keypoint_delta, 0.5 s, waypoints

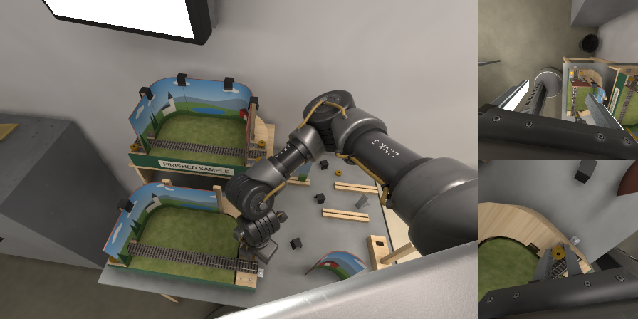R 41 690 199, 0 100 0, 77 0 -64, 24. L -456 272 100, 1 100 0, 36 0 93, 110. Base. Head -14 52. Camera 769, 0 79 62, 100 0 0

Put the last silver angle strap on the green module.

R500500500488500510511500490 L500500500 B500500500
